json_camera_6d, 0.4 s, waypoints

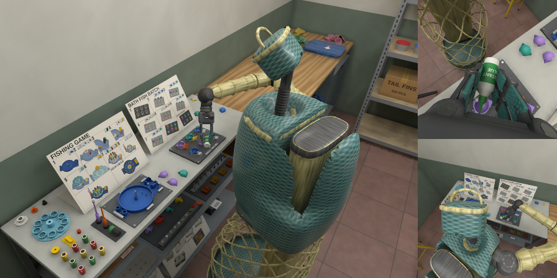R -13 3 1693, 1 99 13, -100 2 -8, 29. Camera 1137, 3 -79 -61
{"arm": {"position": [-0.013, 0.003, 1.693], "rotation": [0.078, 0.130, -0.988, -0.997, 0.022, -0.076], "gripper": 0.029}}

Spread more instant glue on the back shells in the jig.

{"arm": {"position": [-0.057, 0.017, 1.674], "rotation": [0.366, 0.461, -0.808, -0.931, 0.196, -0.309], "gripper": 0.000}}
